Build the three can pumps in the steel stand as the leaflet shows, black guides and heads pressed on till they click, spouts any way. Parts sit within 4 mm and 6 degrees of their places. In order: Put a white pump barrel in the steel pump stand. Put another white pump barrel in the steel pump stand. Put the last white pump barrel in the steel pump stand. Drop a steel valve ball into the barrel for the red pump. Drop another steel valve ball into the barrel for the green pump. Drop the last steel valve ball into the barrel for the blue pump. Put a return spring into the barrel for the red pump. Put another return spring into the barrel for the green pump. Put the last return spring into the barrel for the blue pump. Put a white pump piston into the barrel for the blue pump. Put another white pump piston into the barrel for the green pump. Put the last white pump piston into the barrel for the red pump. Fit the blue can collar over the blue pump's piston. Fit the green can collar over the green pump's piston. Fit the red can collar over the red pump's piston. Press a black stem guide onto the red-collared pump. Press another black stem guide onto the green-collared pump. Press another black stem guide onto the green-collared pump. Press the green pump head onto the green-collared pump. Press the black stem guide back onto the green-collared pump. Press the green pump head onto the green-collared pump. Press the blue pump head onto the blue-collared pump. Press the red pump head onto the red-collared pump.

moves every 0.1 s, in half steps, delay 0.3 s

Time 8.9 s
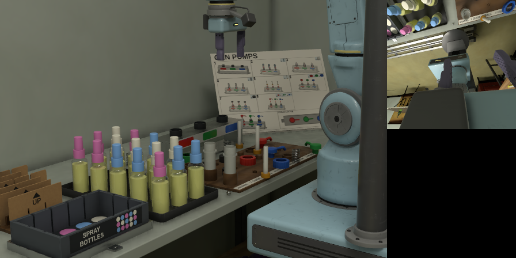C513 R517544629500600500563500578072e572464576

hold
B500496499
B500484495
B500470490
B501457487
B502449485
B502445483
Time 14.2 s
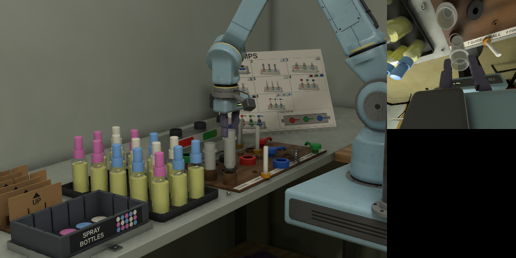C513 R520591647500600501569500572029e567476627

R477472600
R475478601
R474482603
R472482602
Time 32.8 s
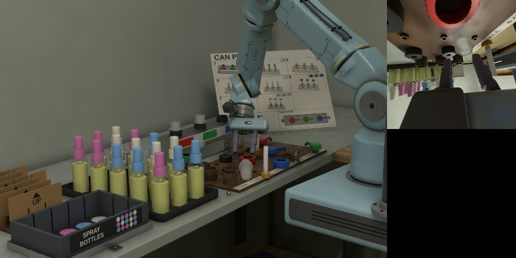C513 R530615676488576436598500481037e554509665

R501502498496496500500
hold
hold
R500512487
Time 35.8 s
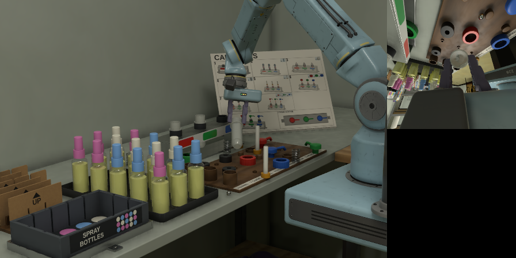C513 R526595704489598483599512504029e558494654

R482448605562494501500
R480458604558494500500
R477468600555496498500
R484492583544498497500
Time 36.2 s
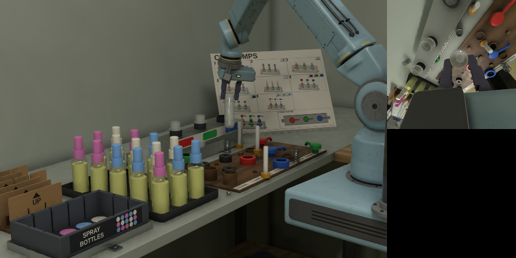C513 R523582727487595529599509514029e556491647

R488514561534498499500
R493516532521498499500
R497508510
hold
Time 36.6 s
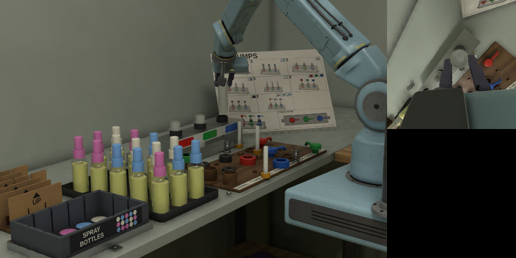C513 R520579745488580559598501519029e549497648

hold
hold
hold
hold
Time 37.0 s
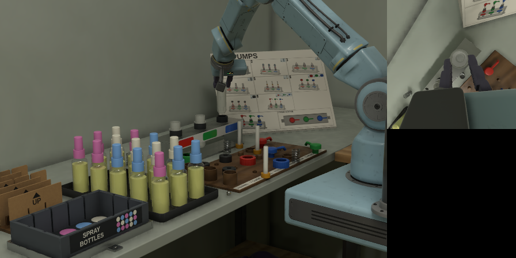C513 R519580747488578561598500519029e548498648

R501504498
hold
R500500500
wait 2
R503508499
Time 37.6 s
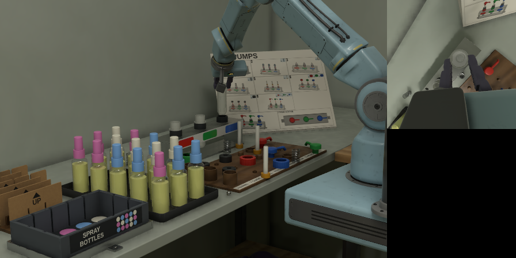C513 R519580746488578561598500519029e548498649

R504516497501500503500
R501522498
R500528500
R500542500
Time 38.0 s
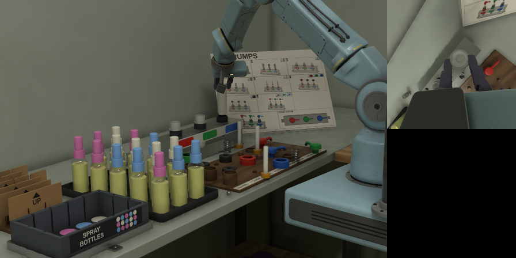C513 R520582746488578561598501519029e548498649

R500552500
R500558500
R500556500
R500546500
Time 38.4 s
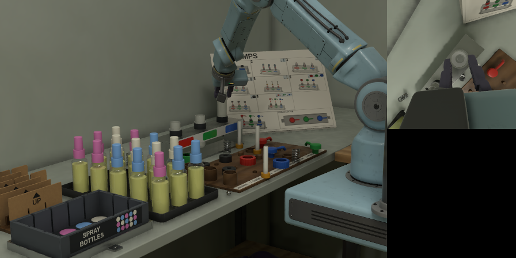C513 R520591746487578561598501519029e547502652

R500528500
R500512500
R500504500
hold
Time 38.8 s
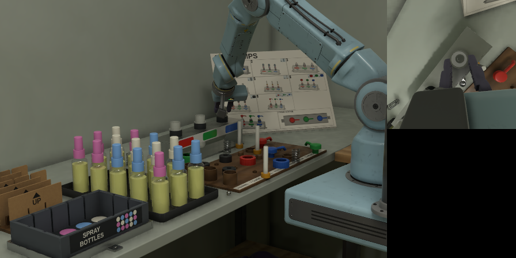C513 R520600746487578561598501519029e545507656

hold
hold
hold
R500498500
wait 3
R500500500500500500510
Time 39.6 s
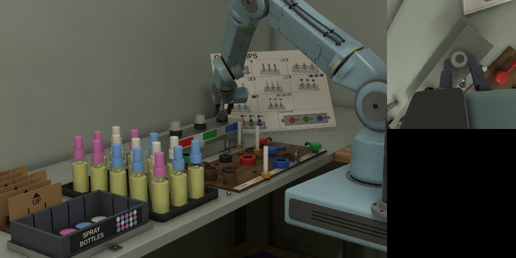C513 R520601746487578561598501519029e545507656

R500500500500500500508
hold
hold
hold
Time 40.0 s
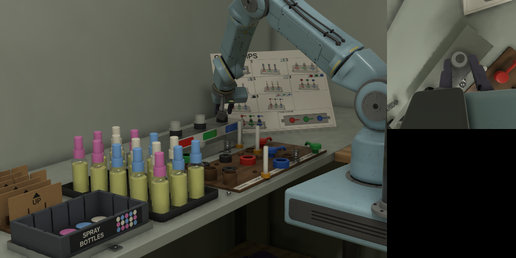C513 R520600746487578561598501519039e545507656

hold
R499494479496500498500
R498488454493498496500
R500490427491498496500
R504502406487498496485
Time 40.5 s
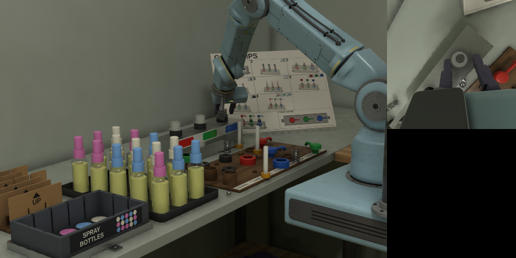C513 R519600743488579560598501519037e544506654

R503508394485496495500
R504510388483496494500
R503514390483496494500
R503516390483496494500
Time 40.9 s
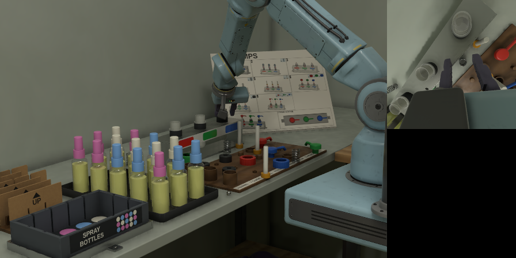C513 R520600725489584553598500521028e544498644

R501516389481496493500
R500516391481496493500
R503518390481494493500
R503518390480494495500
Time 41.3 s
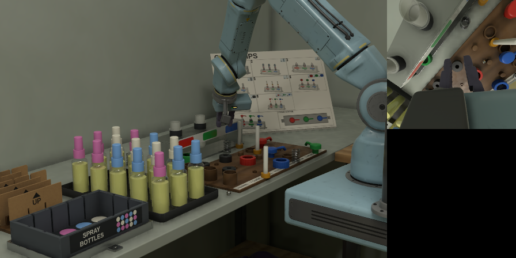C513 R520603701491591541597498524022e544492632

R501518389480496495500
R500520391481496493500
R501520389481494493500
R502520392480494495500
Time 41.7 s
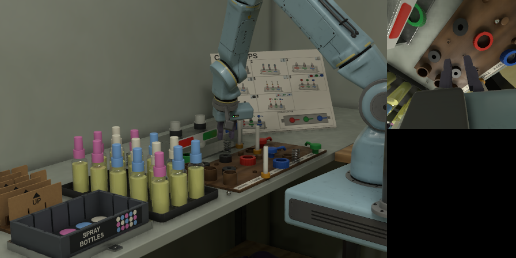C513 R520606676494596527596498528022e544488623

R502522392482496496500
R500526391482496496500
R501528394484496497500
R503532399484496497500
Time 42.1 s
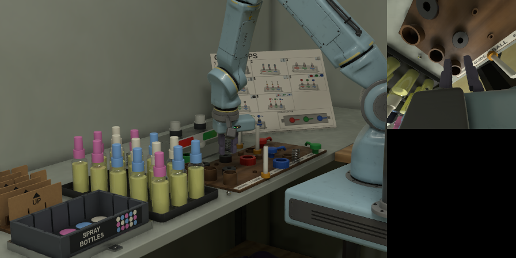C513 R520611652497599514595498532022e544487616

R500534418488496497500
R500534440490496497500
R501520467
R500506491
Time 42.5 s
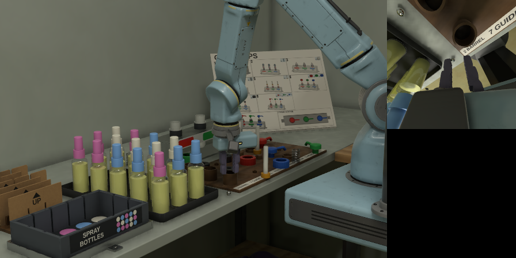C513 R519619629500600502594500535022e540489613

hold
hold
R497518501
R496534503
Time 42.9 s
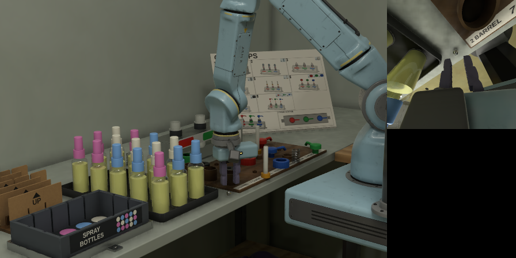C513 R519620626500600500593500536022e539491613

R498534504
R504524502
R504514502
hold
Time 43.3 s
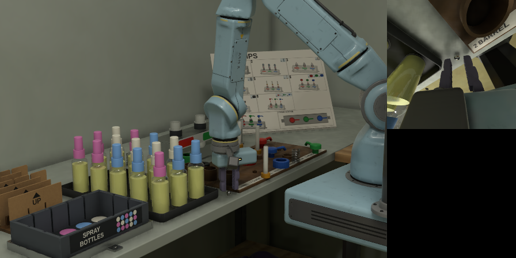C513 R519626627500600500593500536022e535495617

hold
R500500500500500500488
hold
R502500501
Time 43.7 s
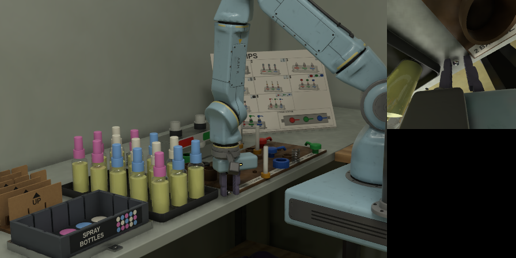C513 R519627627500600500593500536022e534496618

hold
R502500501500500500497
R500500500
hold
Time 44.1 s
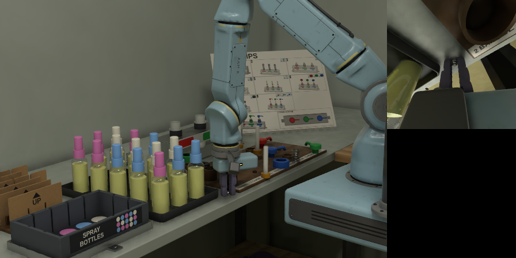C513 R520627627500600500593500536011e534496618

hold
R492478512
R483456525
R473444542
R466442559e522476486
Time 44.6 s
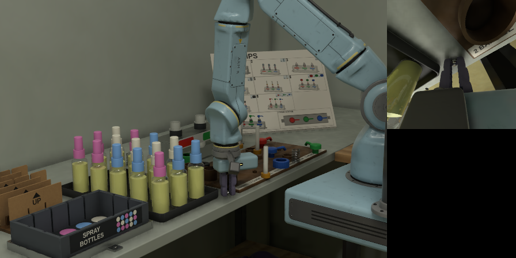C513 R519627627500600500593500536011e535495618

R461444575
R459446583
R460454590
R460458590
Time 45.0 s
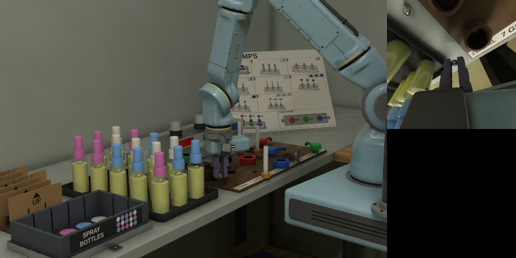C513 R513615638500600500593500536011e540490615

R460462592
R460464592
R459466593
R459470593
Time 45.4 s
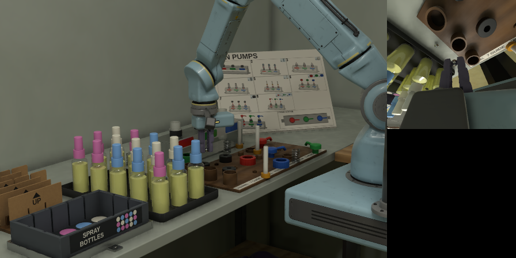C513 R504604660500600500593500536011e541491622

R456472594
R457474592
R461478588
R466486579
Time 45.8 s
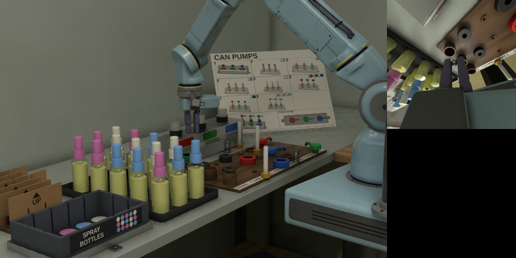C513 R496597679500600500593500536011e538497632

R472498562
R479508543
R489506522
R496502507
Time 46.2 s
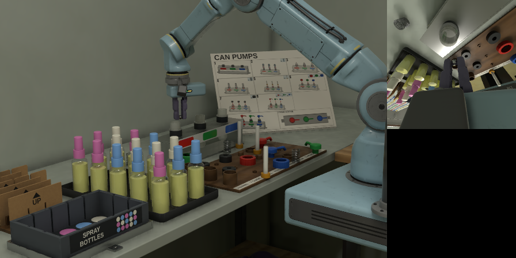C513 R488593697500600500593500536011e535507643

hold
hold
R500506500
R497512501
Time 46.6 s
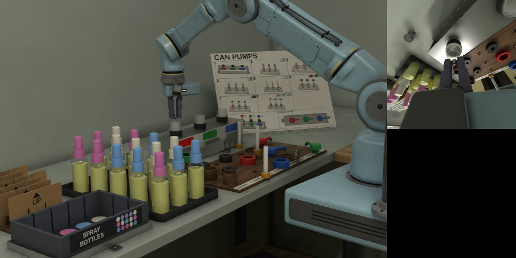C513 R486594702500600500593500536011e535509645

R497514501
R500510500
R500506500
hold
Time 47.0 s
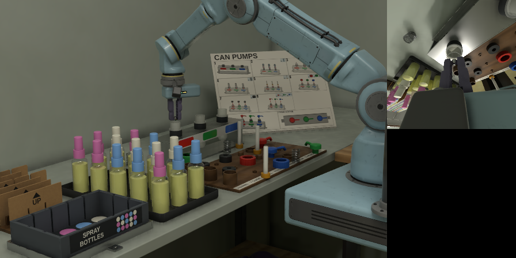C513 R486596702500600500593500536011e534511645

hold
hold
hold
R500500500500500500508
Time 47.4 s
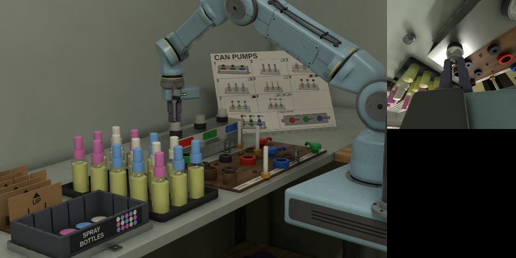C513 R486597702500600500593500536011e534511645

hold
hold
hold
hold
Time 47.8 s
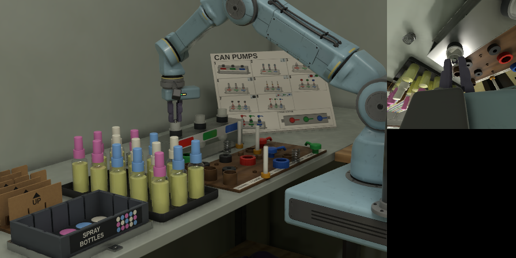C513 R486597702500600500593500536019e534511645

hold
hold
R504488473500482500500
R511480445500460500503
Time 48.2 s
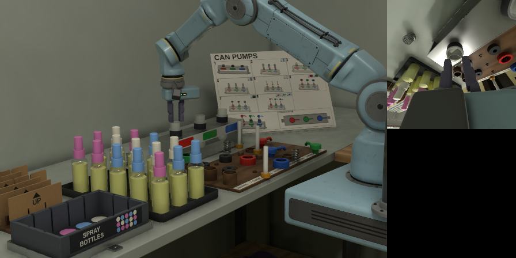C513 R486597702500600500593500536019e534511645

R516492421500446500500
R521518408501438498500
R524536401501432498500
R523542402500432500500
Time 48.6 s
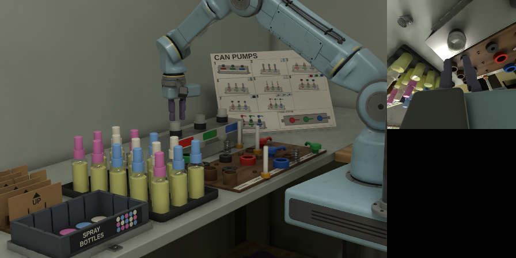C513 R488595691499600500581500558022e537503640

R521546408500434500500
R522550406500432500500
R522554406501432498500
R521556412501434498500
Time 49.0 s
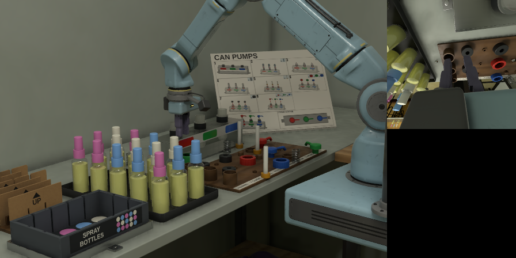C513 R492604670500600500542500591022e540497634

R516556423500440500500
R514552440498452499500
R510532467498474499500
R503510488500492500500
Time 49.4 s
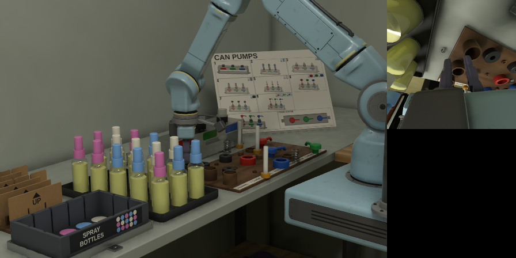C513 R496616650500600500493500600022e538497631

hold
hold
R501494503500492500500
R501488503500482500500
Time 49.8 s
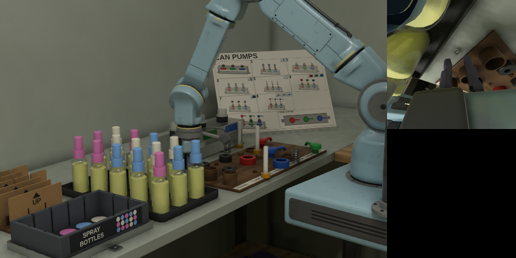C513 R497620646500600500481500598022e536499631

R501496503500478500500
R502506501500478500500
R502508501500486500500
hold
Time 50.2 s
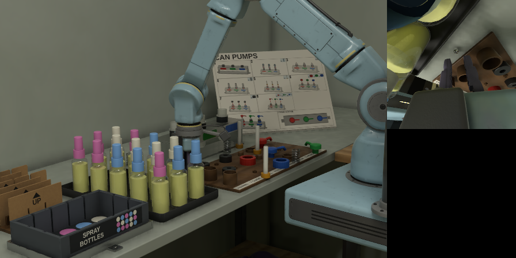C513 R497619646500600500470500595022e537498632

hold
hold
R498520499
R498538499
R499538502
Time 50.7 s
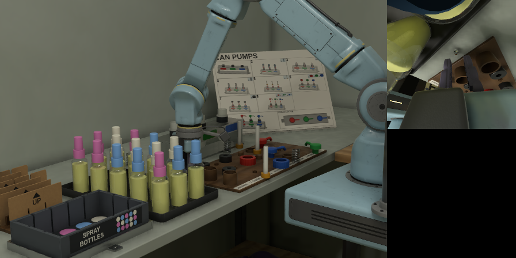C513 R498620647500600500464500593022e537499633

R500524504
R498512504
R499504502
hold
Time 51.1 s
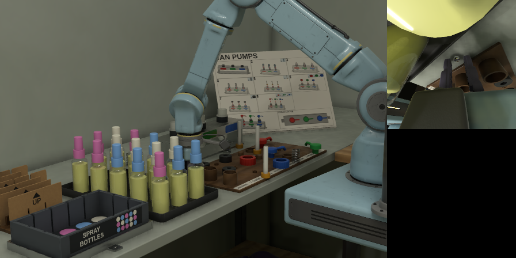C513 R497627647500600500464500593022e534504635

R500500500500500500488
R499500502
hold
R499500502500500500497
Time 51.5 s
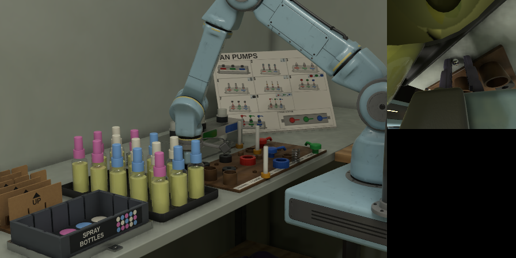C513 R497628647500600500465500593021e533504635

hold
hold
hold
hold
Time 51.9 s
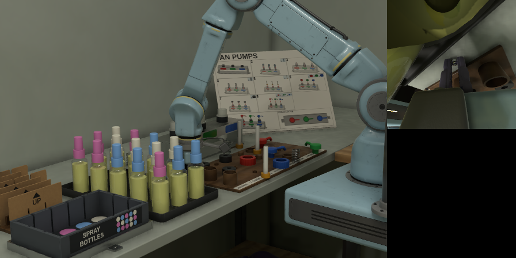C513 R497628647500600500464500593011e533504635

R503468513500506500500
R504434529500512500500e536458495
R506422552500516500500
R508428571500520500500
R509440587500524500500
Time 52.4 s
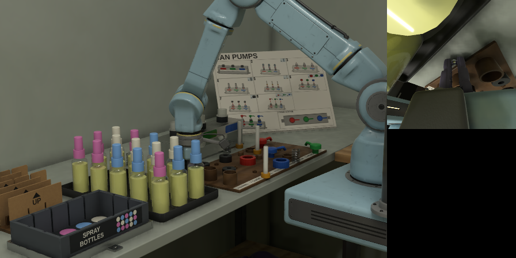C513 R498620650500600500469500595011e537499634

R509450596500526500500
R507460599500526500500
R509464600500526500500
R508466602500528500500
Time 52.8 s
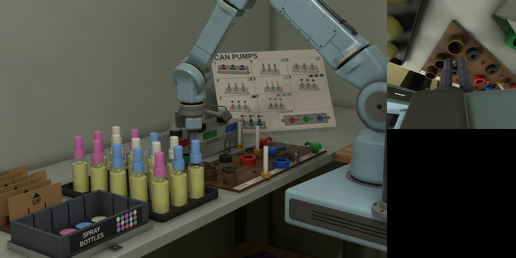C513 R500607668500600500486500599011e546494640

R507470604500528500500
R507472604500528500500
R507474604500526500500
R507476604500524500500
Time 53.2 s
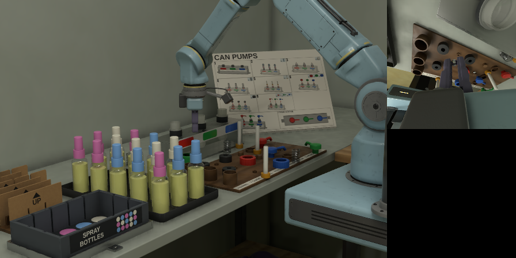C513 R502599691500600500507500600011e549497648

R508482602500524500500
R506494588500520500500
R506504570500514500500
R502506537500508500500
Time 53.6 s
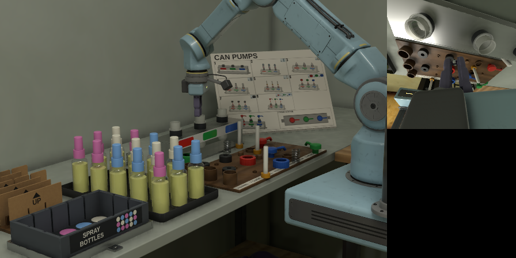C513 R504594714500600500526500597011e550504658

R499502511
R498500499502500501500
R500500500
hold
